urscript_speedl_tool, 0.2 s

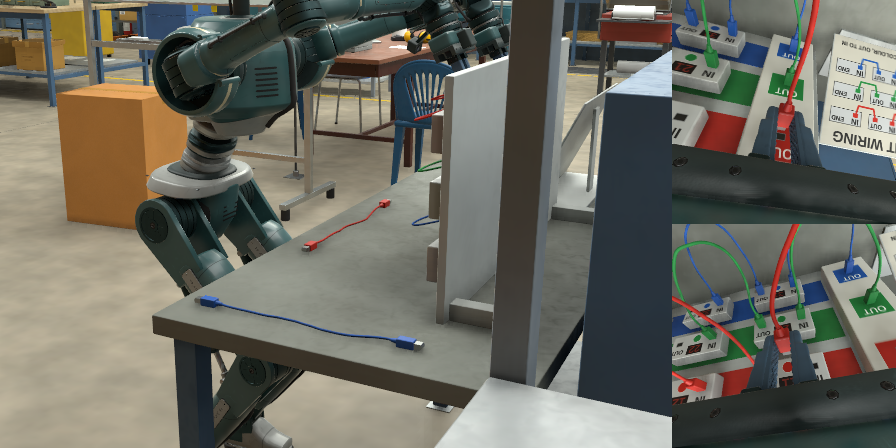R 272 256 1762, 42 88 -21, 47 -1 88, 15. L 376 256 1882, 42 88 -22, 46 0 89, 15. Base. Camera 555, 0 29 96, 100 0 0

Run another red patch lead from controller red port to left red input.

speedl(in_tool([0.000, 0.000, 0.000, 0.00, 0.00, 0.00]), a=5) # right
rq_move(255) # right
speedl(in_tool([-0.046, 0.019, 0.025, 0.02, 0.00, 0.04]), a=5) # left
rq_move(255) # left
set_base([0.000, 0.000, 0.00])
